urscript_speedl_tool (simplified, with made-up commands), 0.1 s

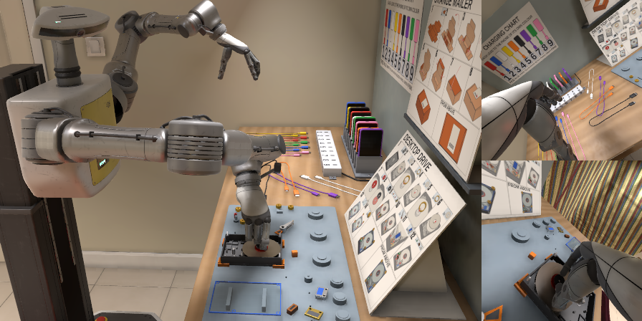R 33 625 964, 1 100 -5, 16 -5 -99, 7, tips 17 34 122, 18 67 123, 7 47 72, -11 45 64. L -18 327 1560, 0 100 0, -100 0 9, 104, tips 9 10 133, 25 -112 135, 6 -113 135, -11 -113 131. Base. Camera 662, -1 38 92, 100 2 0

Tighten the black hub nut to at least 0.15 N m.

right: speedl(in_tool([0.000, 0.000, 0.000, -0.02, -0.15, 2.22]), a=5)
right: rq_move(255)
right: set_thumb([0.000, 0.000, 0.000])
right: set_index([0.000, 0.000, 0.000])
right: set_middle([0.000, 0.000, 0.000])
right: set_ring([0.000, 0.000, 0.000])
left: speedl(in_tool([0.000, 0.000, 0.000, 0.00, 0.00, 0.00]), a=5)
left: rq_move(0)
left: set_thumb([0.000, 0.000, 0.000])
left: set_index([0.000, 0.000, 0.000])
left: set_middle([0.000, 0.000, 0.000])
left: set_ring([0.000, 0.000, 0.000])
set_base([0.000, 0.000, 0.00])
